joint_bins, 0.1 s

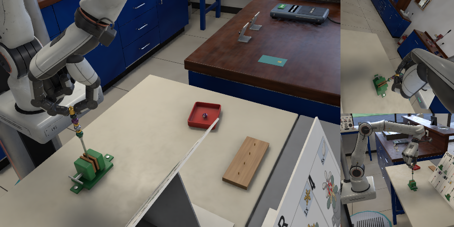R joints 6 13 89 -75 131 86, 496 -156 187, -1 -1 -100, -76 -65 1, 0, tips 24 50 154, 26 79 156, 9 64 89, -14 61 79, -31 59 72. Torso joints 409. Camera 992 -451 579, -49 62 -61, 82 57 -8

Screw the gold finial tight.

128 128 128 128 127 129 0 127 126 129 128 130 130 128 128 128 128 128 128 128 128 128 128
